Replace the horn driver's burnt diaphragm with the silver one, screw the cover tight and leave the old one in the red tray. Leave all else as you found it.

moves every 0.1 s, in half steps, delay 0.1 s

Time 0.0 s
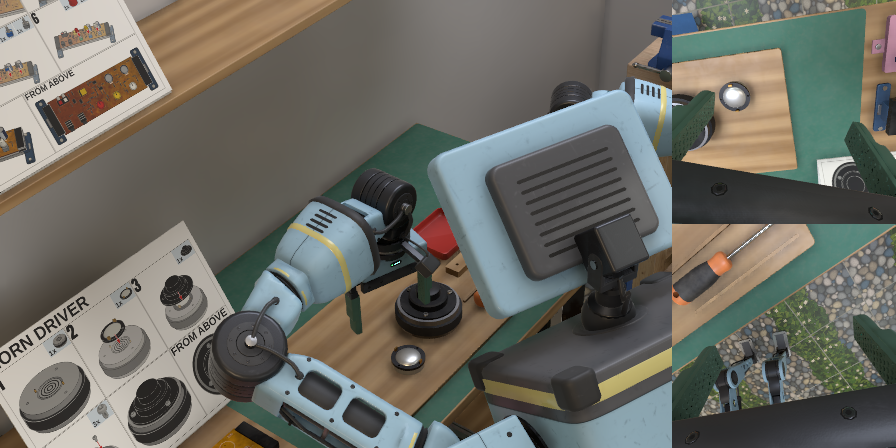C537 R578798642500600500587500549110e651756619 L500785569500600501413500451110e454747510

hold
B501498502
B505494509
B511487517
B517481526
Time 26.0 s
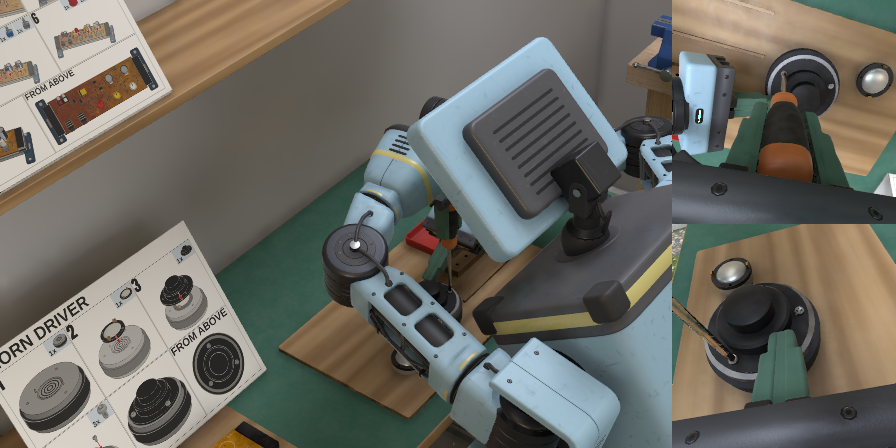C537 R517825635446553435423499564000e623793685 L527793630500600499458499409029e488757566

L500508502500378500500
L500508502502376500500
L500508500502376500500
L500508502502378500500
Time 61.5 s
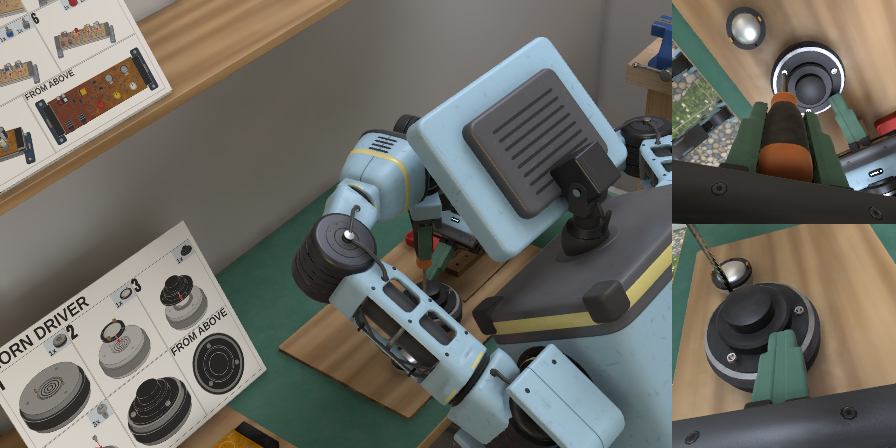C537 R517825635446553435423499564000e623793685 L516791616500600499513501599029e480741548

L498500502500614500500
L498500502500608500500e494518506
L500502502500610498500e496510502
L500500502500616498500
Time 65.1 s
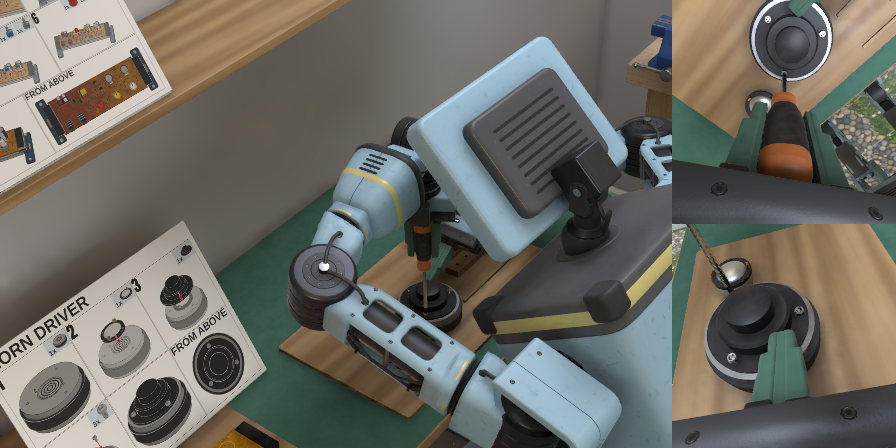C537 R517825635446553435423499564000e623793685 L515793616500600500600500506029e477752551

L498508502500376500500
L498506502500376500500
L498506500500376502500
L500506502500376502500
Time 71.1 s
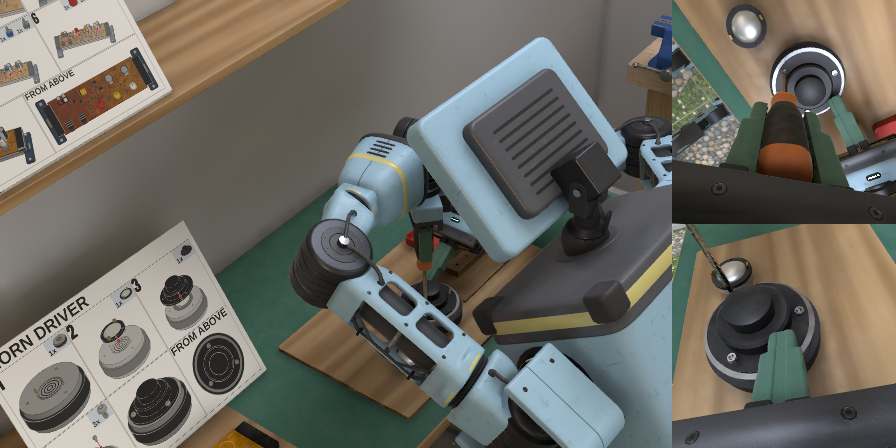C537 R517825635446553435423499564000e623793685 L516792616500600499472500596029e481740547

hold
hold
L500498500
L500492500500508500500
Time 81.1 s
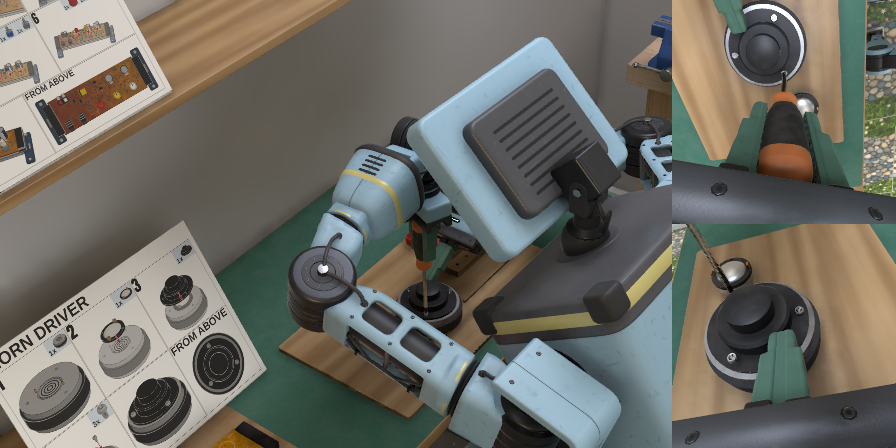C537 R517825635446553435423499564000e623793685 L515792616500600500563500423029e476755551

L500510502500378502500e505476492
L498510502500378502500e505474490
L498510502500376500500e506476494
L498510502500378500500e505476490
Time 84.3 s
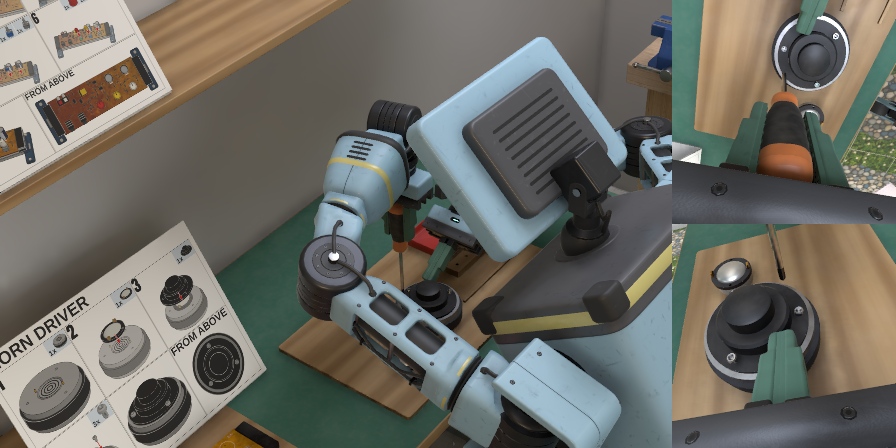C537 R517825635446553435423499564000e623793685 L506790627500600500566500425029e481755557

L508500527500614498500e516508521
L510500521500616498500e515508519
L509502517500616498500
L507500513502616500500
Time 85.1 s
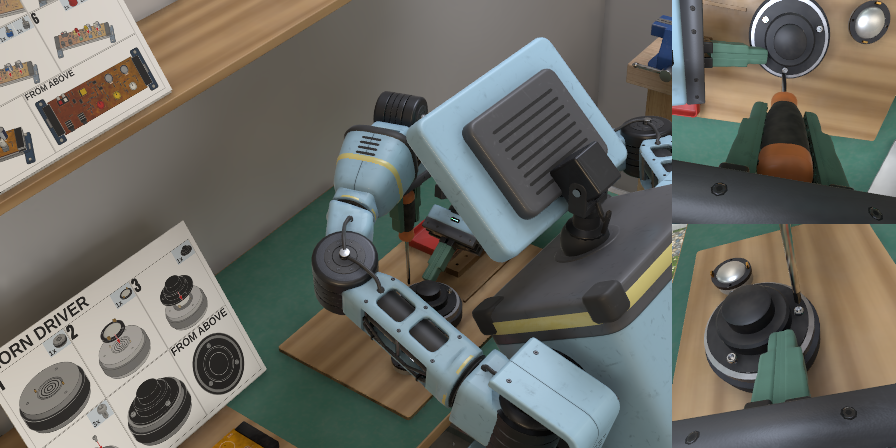C537 R517825635446553435423499564000e623794685 L509790633500600500417500444029e484759563

L500508500498614498500
L498508500500594500500
L500504502500550500500
hold
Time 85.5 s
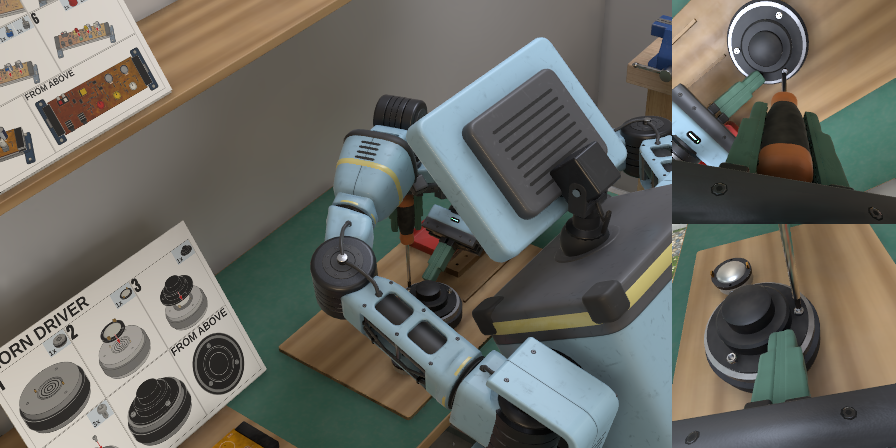C537 R517825635446553435423499564000e623794685 L509792633501600500400501504029e484761564

L500500500
hold
L498500500500500500500
L498504502
L498514500e495494492
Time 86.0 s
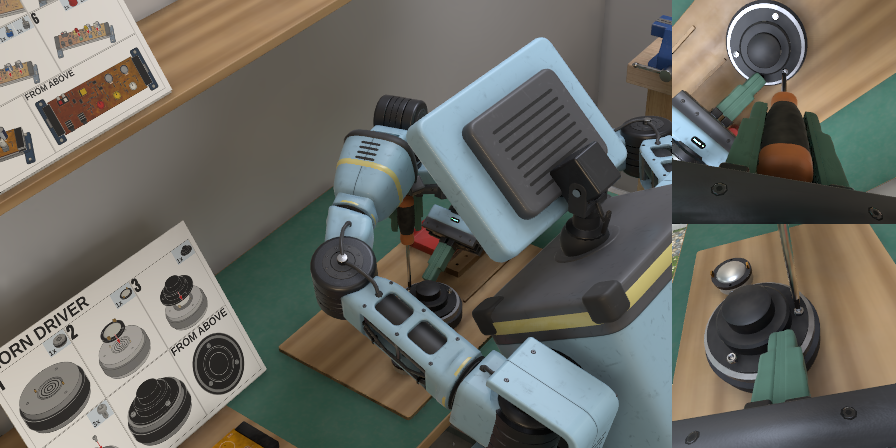C537 R517825635446553435423499564000e623794685 L509792633501600500400501505029e484761564

L500518498500478500500e493492489
L500510500500432500500
L500510502500396500500
L498510502498382500500
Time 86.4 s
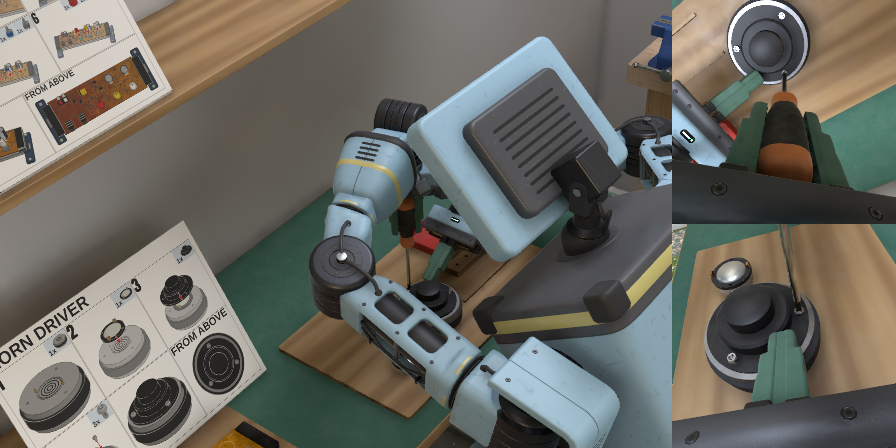C537 R517825635446553435423499564000e623793685 L509793633500600500404500473029e484759562

L498510502500380500500
L498510502500380500500
L498508502500380500500
L498508502500378500500
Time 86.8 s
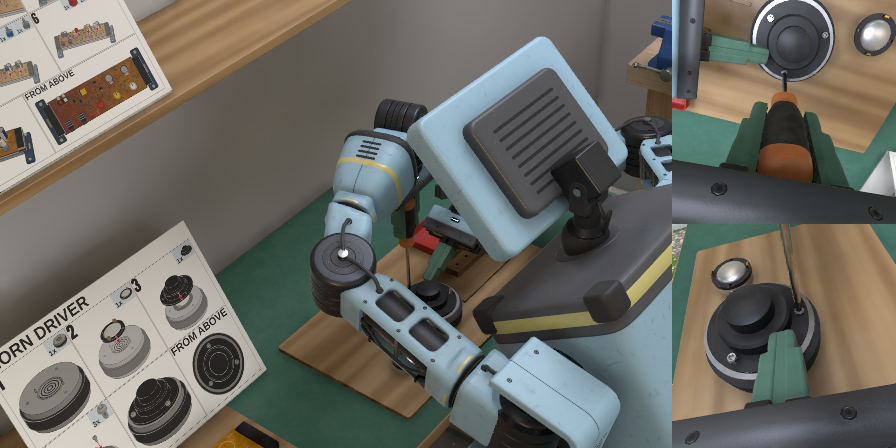C537 R517825635446553435423499564000e623793685 L509793633500600501459501409029e484758562

L500508502500380502500e502486496
L500508502500380502500e504484498
L498508502500380500500e502488498
L498508502500378500500e500492496
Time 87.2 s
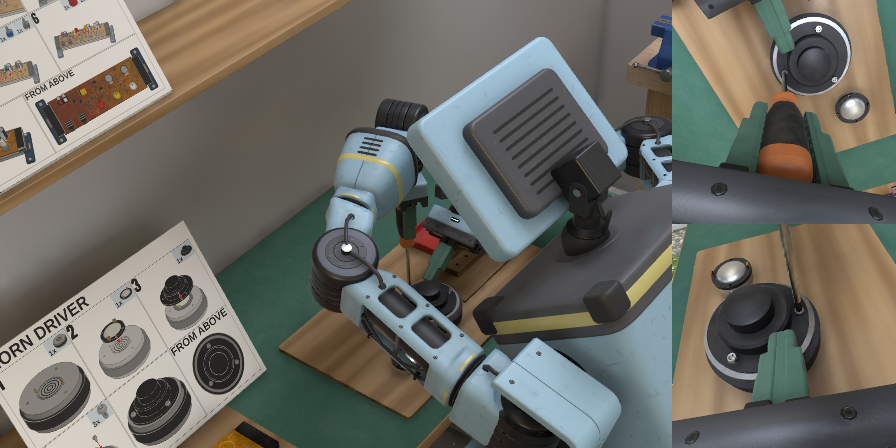C537 R517825635445553435423499564000e623794685 L509793633499600500544500410029e484755561

L498508500500380500500e502486498
L500508500500380502500
L500508502500378502500
L498508502498380500500
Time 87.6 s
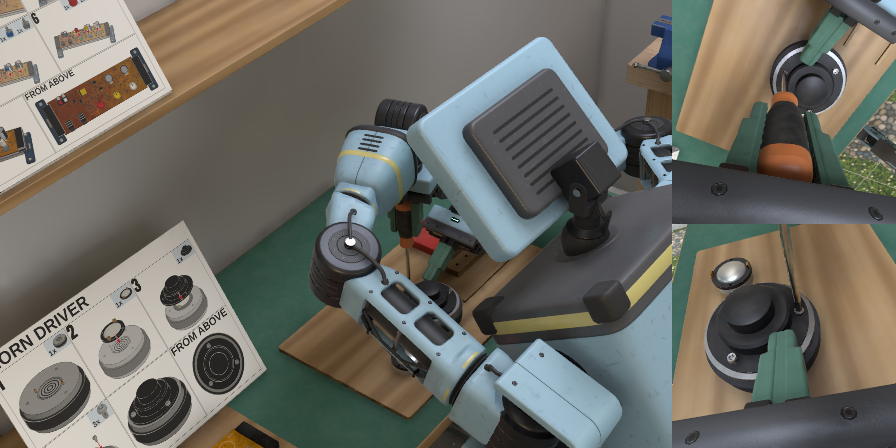C537 R517825635446553435423499564000e623793685 L509793632499600500598501478029e485751560

L498508502498380500500
L500508500500380502500
L500508500500380502500
L498508502498380500500
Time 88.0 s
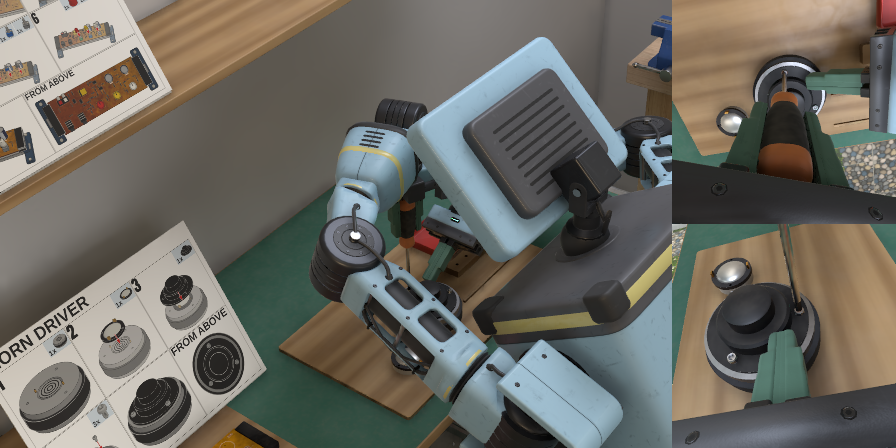C537 R517825635446553435423499564000e623793685 L509793632500600500579500561029e486748560

L498508502498380500500e508480497
L500508500498380502500e510476495
L500508500498378502500e510478495
L500508500498380502500
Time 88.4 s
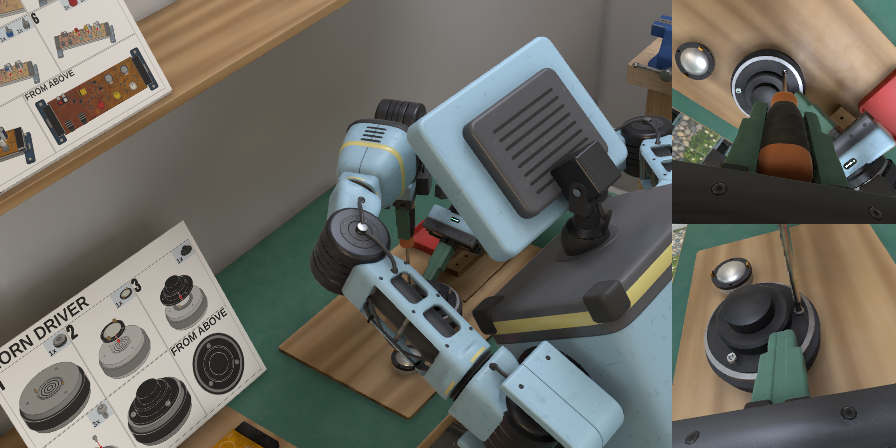C537 R517825635446553435423499564000e623793685 L509793632500600500503500600029e488743558

L498508502498402500500
L498508500498448500500
hold
hold
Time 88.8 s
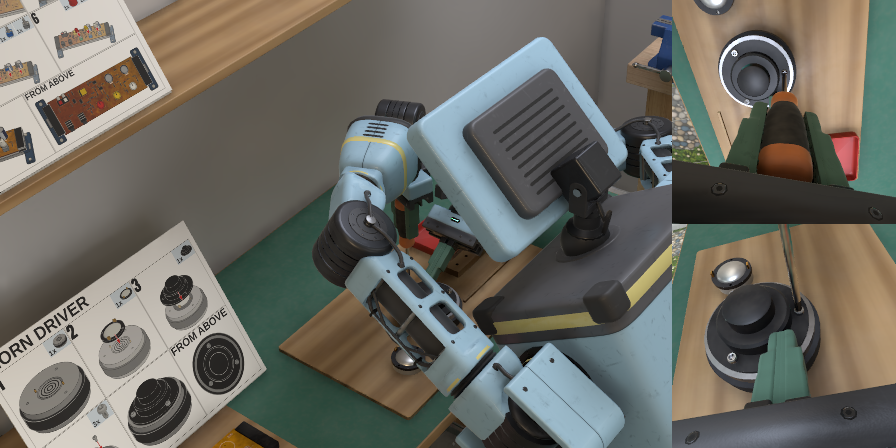C537 R517825635446553435423499564000e623793685 L509793632501600500449500586029e489741558

hold
L500498502
L500490504498508500500
L500490502498550500500
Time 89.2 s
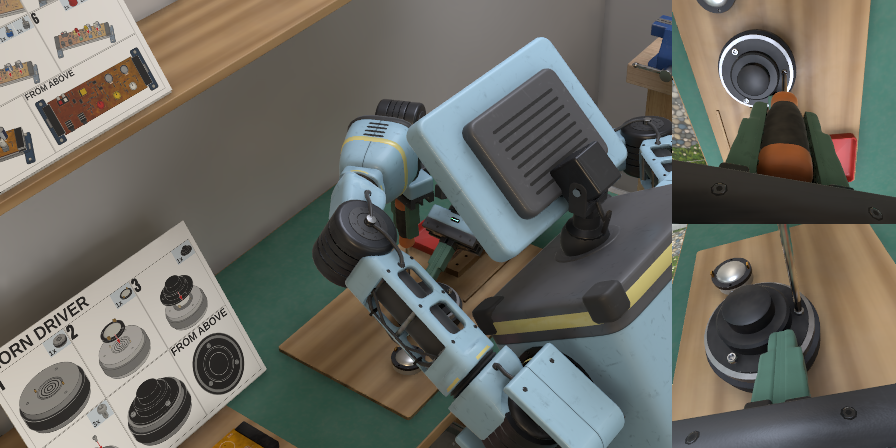C537 R517825635446553435423499564000e623793685 L509792633501600500451501587029e489741558

L500496502500594500500
L498500502500616500500
L498500500500620500500
L498500500500622498500
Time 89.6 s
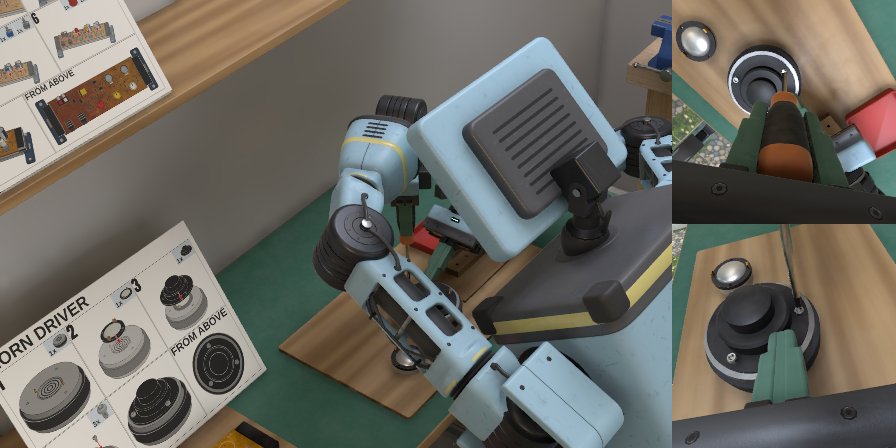C537 R517825635446553435423499564000e623793685 L509792633500600499526501596029e488745560

L500500502500622498500
L500500502500622500500e496514504
L500502502500620500500
L500500500500622498500
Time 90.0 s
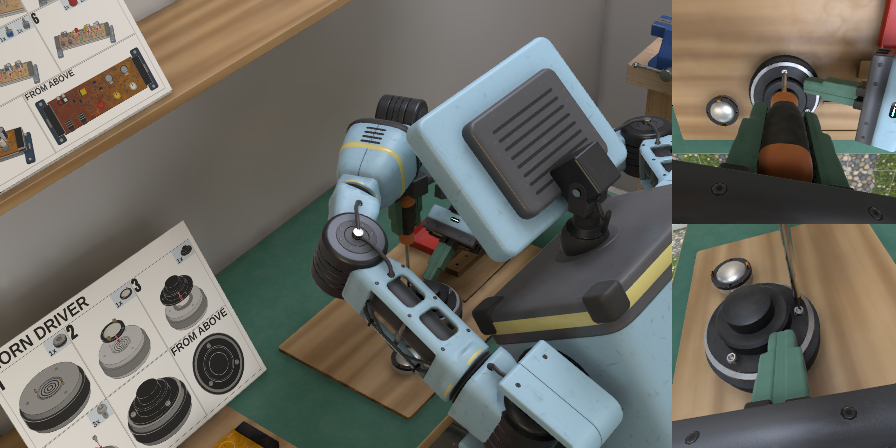C537 R517825635446553435423499564000e623793685 L509792633499600499592501539029e486749561

L498502500500620498500
L498500502500620500500
L500500502500620500500
L500500502500622498500
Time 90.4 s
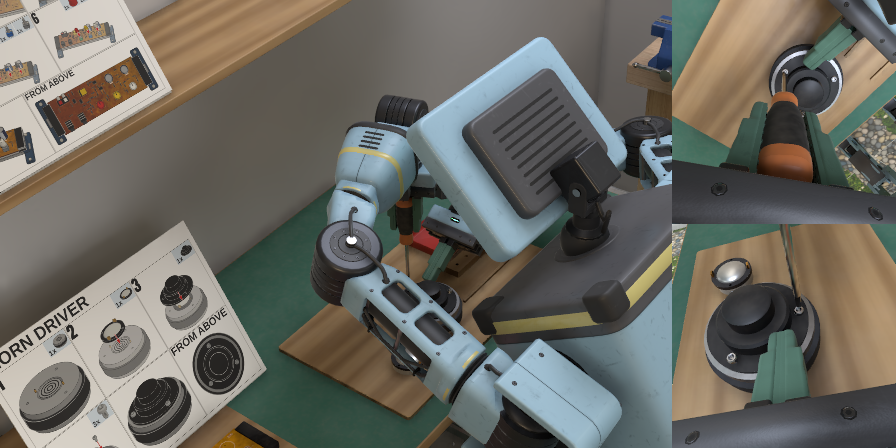C537 R517825635446553435423499564000e623793685 L509792633499600500588501453029e485753561

L498502500500622498500e496510502
L498502500500622500500
L500500502500620500500
L500500502498620500500
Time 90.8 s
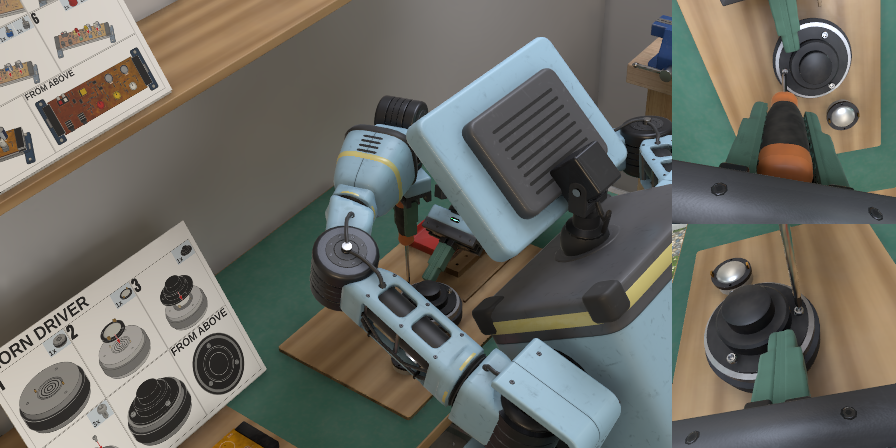C537 R517825635446553435423499564000e623793685 L509792633500600501519501402029e484755562

L500500500498622500500
L500500500500622498500
L500500500500620498500
L498502500500620500500
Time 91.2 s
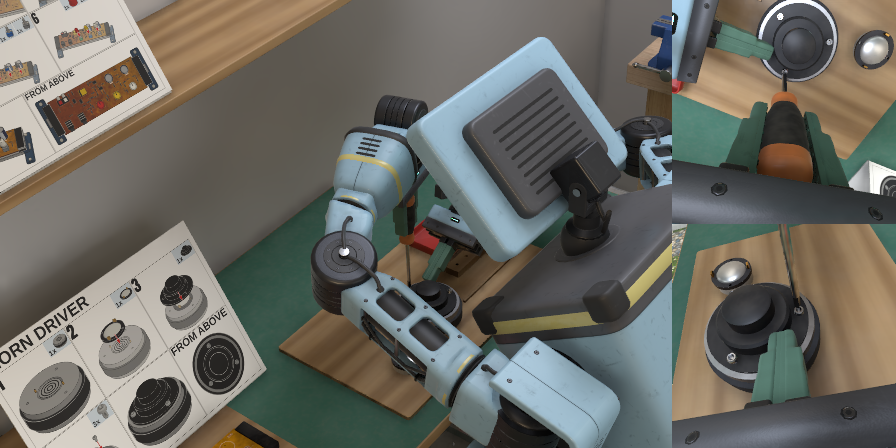C537 R517825635446553435423499564000e623793685 L509792632501600500435501424029e484758562

L500502502500612500500
L500500502500572500500
L500500502498528500500
L498500500500506500500
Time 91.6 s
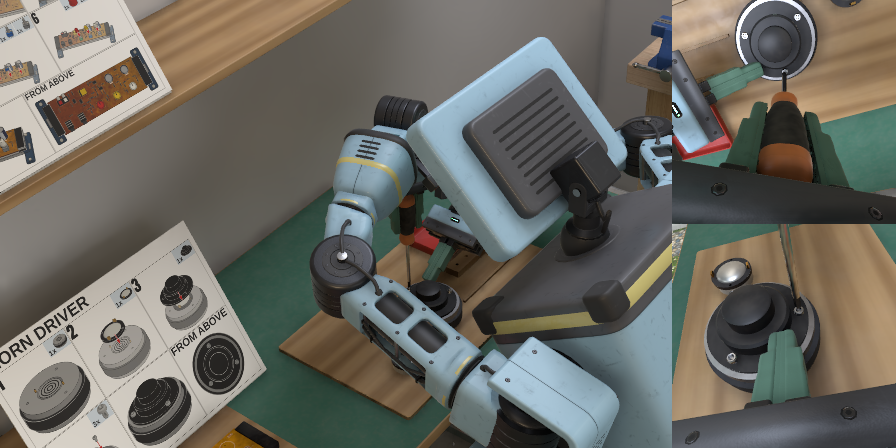C537 R517825635446553435423499564000e623793685 L509792633500600500405500469029e484760563

hold
L498500500500500500500
L500502502
L500508504e500492496
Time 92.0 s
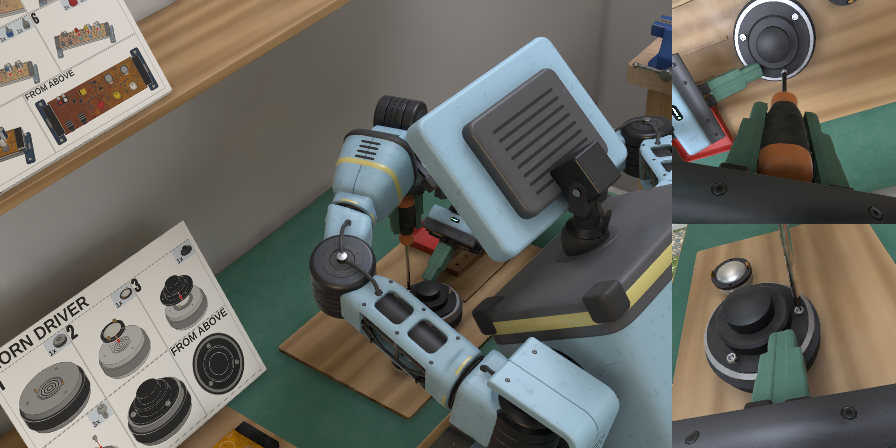C537 R517825635446553435423499564000e623793685 L509792633500600500405500469029e484760563

L498516504500494500500e498492496
L496514502500456500500e498490496
L498508502500410500500e498490494
L498508502500382502500e500490496
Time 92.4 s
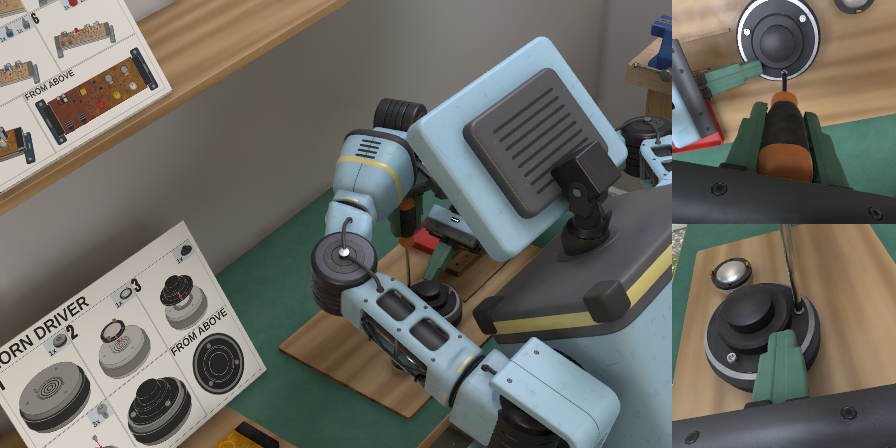C537 R517825635446553435423499564000e623793685 L509793633501600500420501440029e484757562

L498508502500378502500e500494498
L498508502500378502500e500494498
L498508502500376502500e502490498
L498508502500378502500
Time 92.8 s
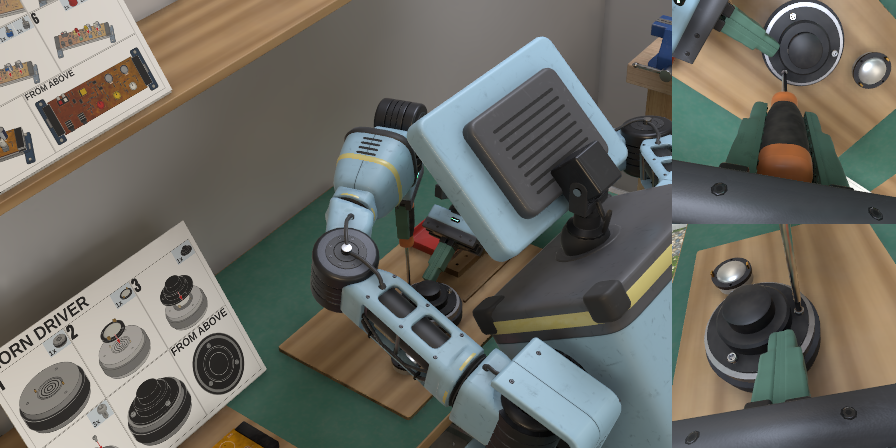C537 R517825635446553435423499564000e623793685 L509793633500600500497500400029e484755562

L498508502500378502500
L498508502500378502500
L498508502500378502500
L498508502500378502500
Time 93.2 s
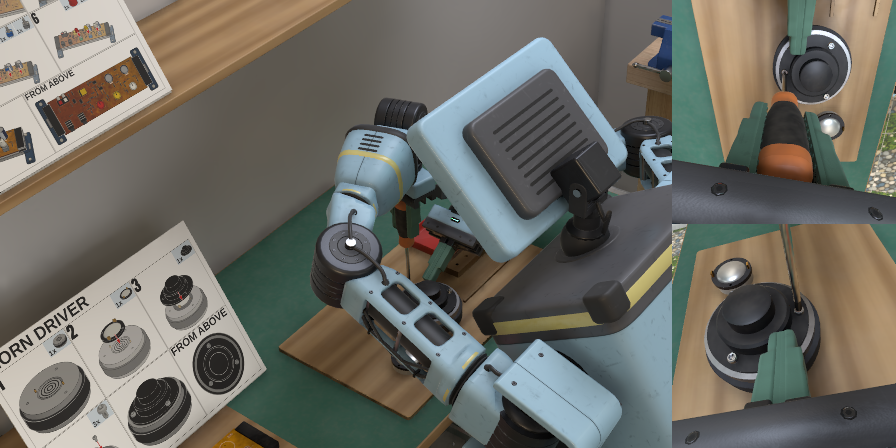C537 R517825635446553435423499564000e623794685 L509793633500600499575500434029e485753561

L498508502500376502500e504482496
L498508504500376502500e506480496
L498508504500378502500e506482496
L500508502500378504500
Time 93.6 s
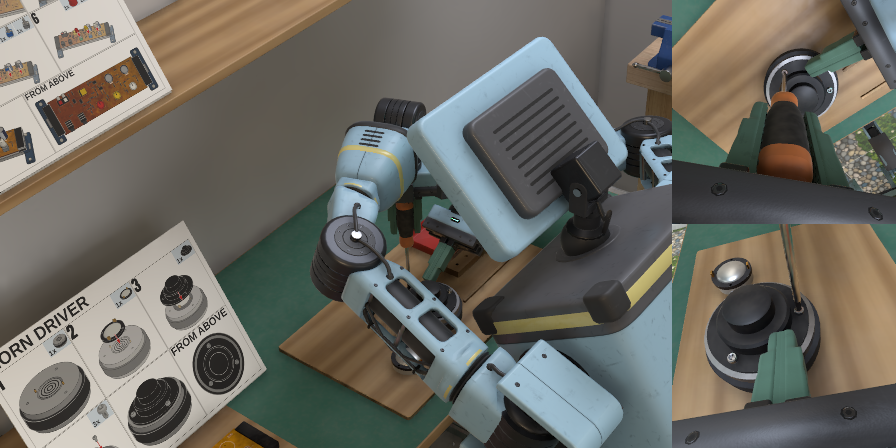C537 R517825635446553435423499564000e623793685 L509793633501600499598500519029e486749560

L500506502500378504500
L498506502500378502500
L498506502500378502500
L498506502500376502500
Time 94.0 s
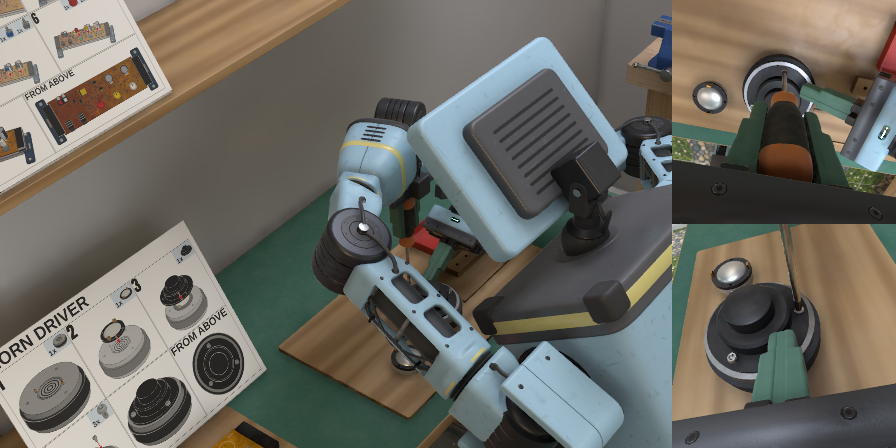C537 R517825635446553435423499564000e623793685 L509793633501600499547501588029e488745559

L498506502500376502500e512472495
L498506504500378502500
L500506504500384504500
L500506502500422502500
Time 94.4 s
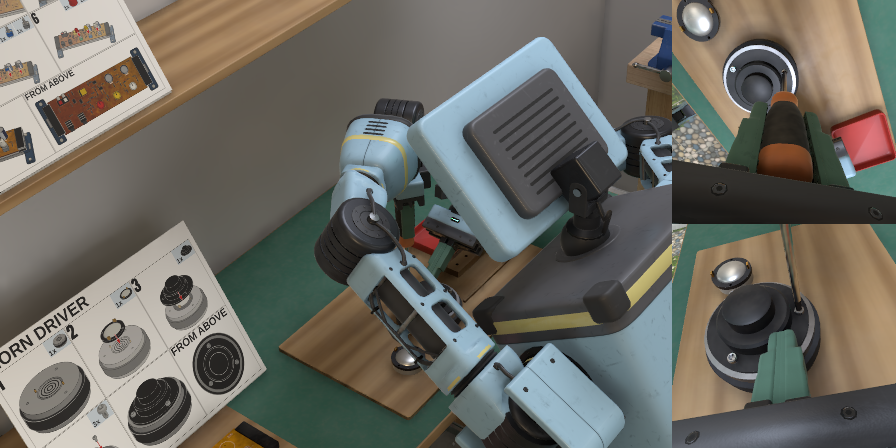C537 R517825635446553435423499564000e623793685 L509793633501600499462501592029e490740559

L498506502
hold
hold
L500498502
L500490502500508502500
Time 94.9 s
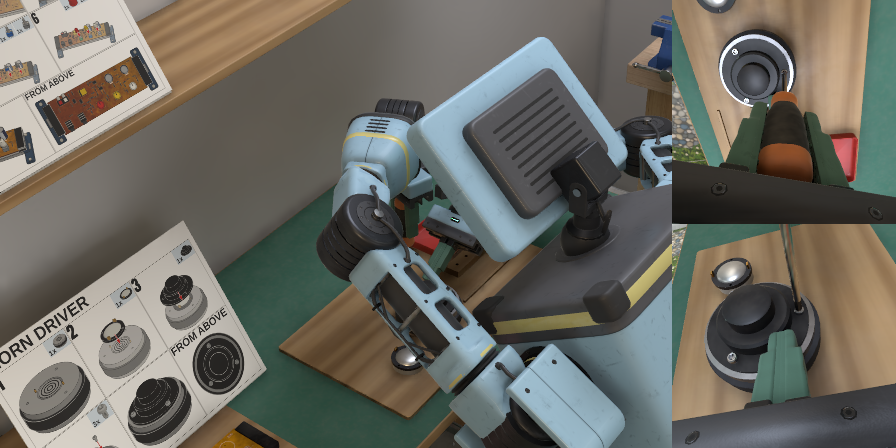C537 R517825635446553435423499564000e623793685 L509793633501600499450501586029e491739558

L500490502500548500500
L500496500500594500500
L500500500500616500500
L498500500500620498500
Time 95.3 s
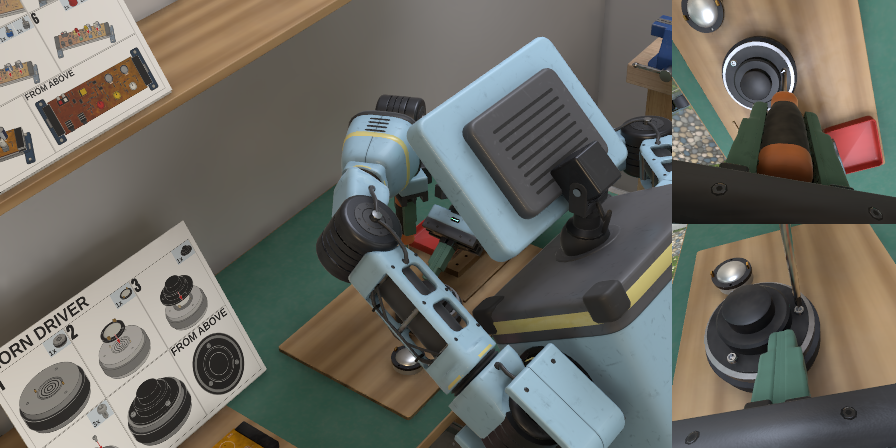C537 R517825635446553435423499564000e623793685 L509791633500600499493501600029e489742559

L498500502500622498500
L498500502500620498500
L500500502500620500500
L500502502500620500500
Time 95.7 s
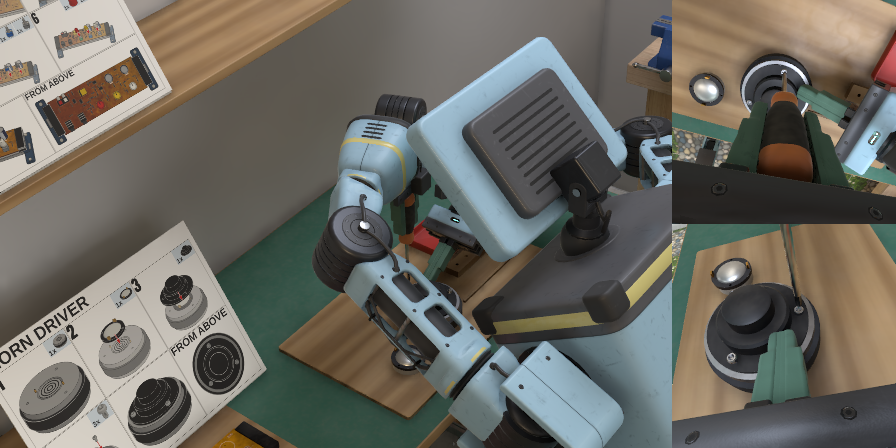C537 R517825635446553435423499564000e623793685 L509791633500600499574501567029e487747560

L500502500500620498500e494514502
L498502500500622498500
L498498500500622498500
L500500502500622500500
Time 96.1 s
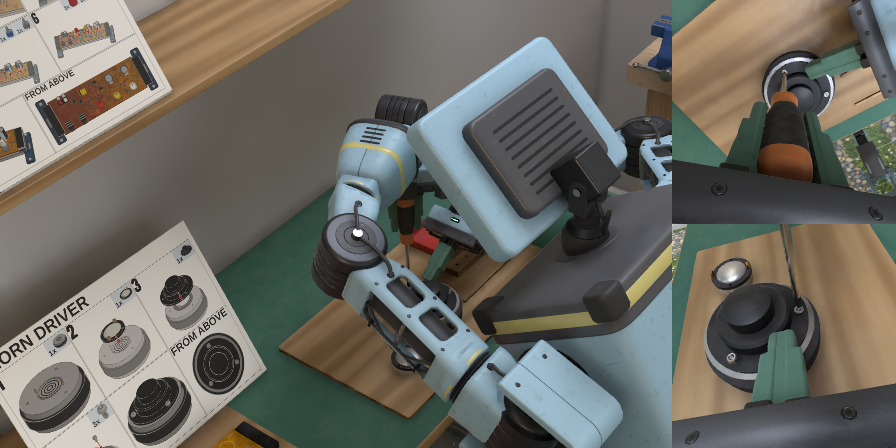C537 R517825635446553435423499564000e623793685 L509791633500600500599500485029e486750561

L500500502500622500500
L500502502500622498500
L498502502500620498500
L498500500500622500500e498510504
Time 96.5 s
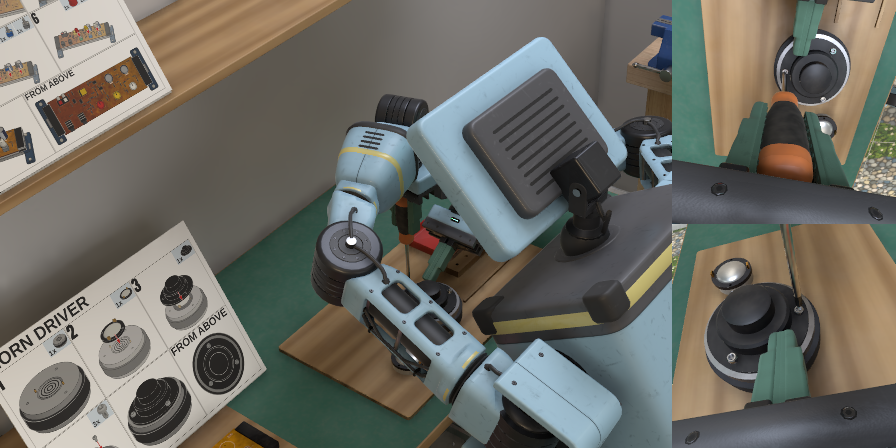C537 R517825635446553435423499564000e623793685 L509791633500600500550500413029e485754562

L500500500498622500500
L500500502498622500500
L498502502500620498500
L498500500500620498500
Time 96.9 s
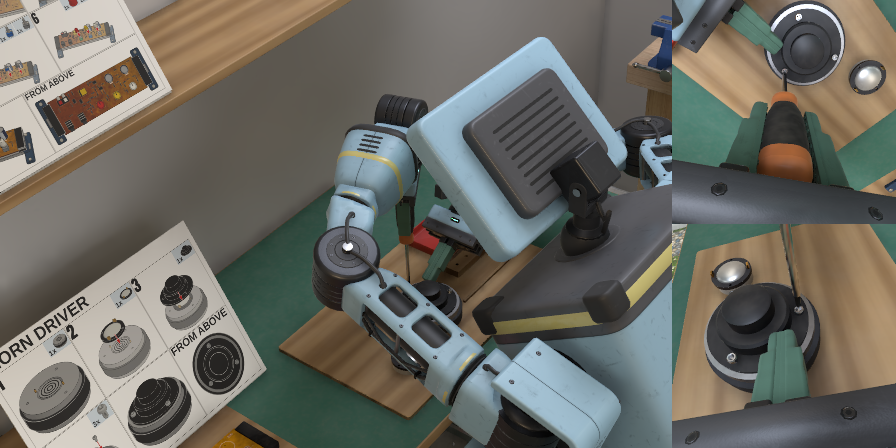C537 R517825635446553435423499564000e623793685 L509791633500600500463500407029e484757562

L498500500500618500500
L500500502500612500500
L500502502500574500500
L500500502500528500500
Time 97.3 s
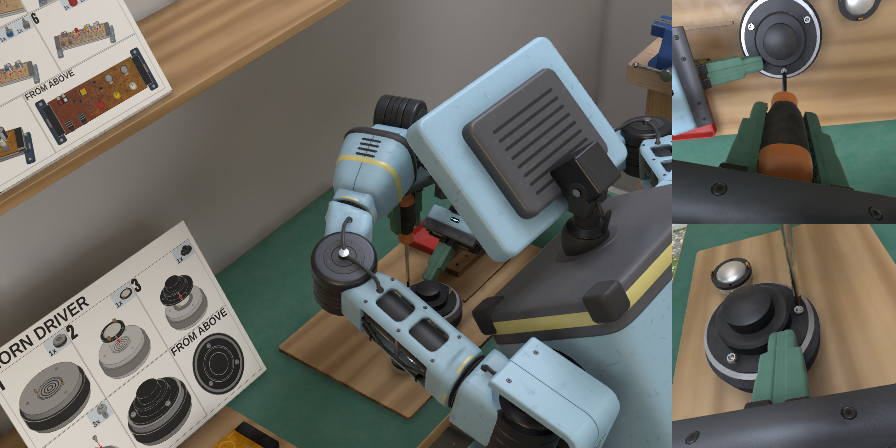C537 R517825635446553435423499564000e623793685 L509791633500600500407500464029e484759563

hold
hold
L500510500e498492496
L500518498500492500500e495494492
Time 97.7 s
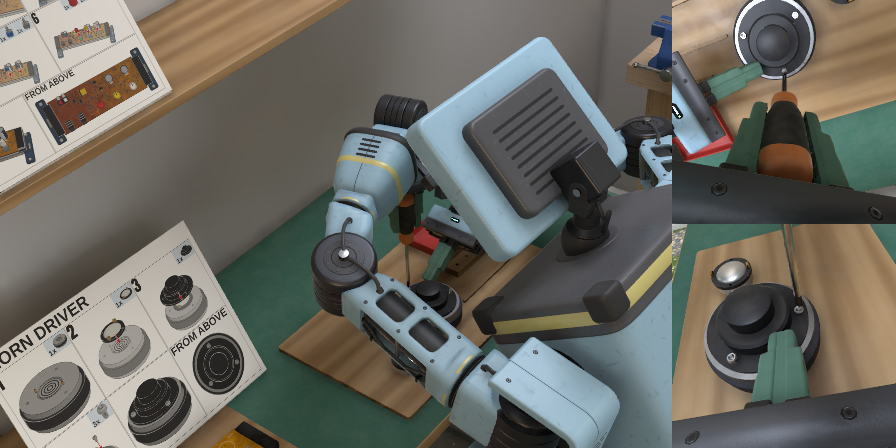C537 R517825635446553435423499564000e623793685 L509792633500600500405500469029e484758563

L498512500500450500500e497490492
L498510502500406500500
L498508502498384500500
L500508500500378500500
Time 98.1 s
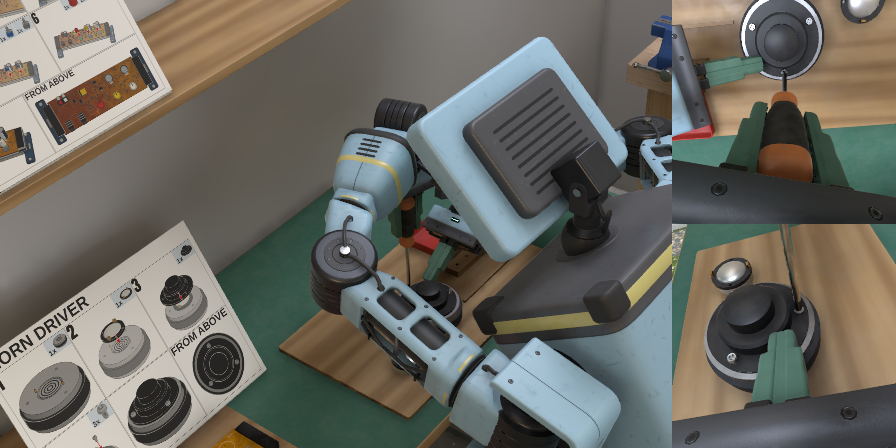C537 R517825635446553435423499564000e623793685 L509793633500600500428500430029e484756562

L500506500500378502500
L500506502498376500500
L500506502498376500500e504486496
L500506502500378502500
